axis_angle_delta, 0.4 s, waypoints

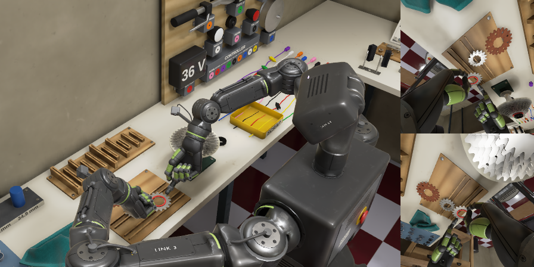R 428 65 124, -3 98 -21, -13 -21 -97, 0, tips 33 78 95, 29 111 121, 5 41 64, -10 37 59, -22 37 54. L 425 121 124, -3 -98 -21, 11 -22 97, 0, tips 32 -78 94, 29 -110 121, 5 -40 64, -10 -37 59, -22 -38 55. Base. Camera -211 768 1067, 47 -62 -63, -77 -64 5

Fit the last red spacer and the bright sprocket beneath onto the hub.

right position: 0.1 -0.3 6.1; rotation: 0.99 -0.04 0.17 0.8; thumb: 0.0 0.0 0.0; index: -0.1 -0.7 0.2; middle: 0.0 -0.1 0.0; ring: 0.0 0.0 0.1; little: 0.0 0.0 0.0
left position: 0.1 -0.7 6.0; rotation: -0.76 0.45 -0.48 0.5; thumb: 0.0 0.0 0.0; index: -0.1 0.5 0.2; middle: 0.0 0.0 0.1; ring: 0.0 0.0 0.0; little: 0.0 0.1 0.0
base: 0.0 0.0 0.0
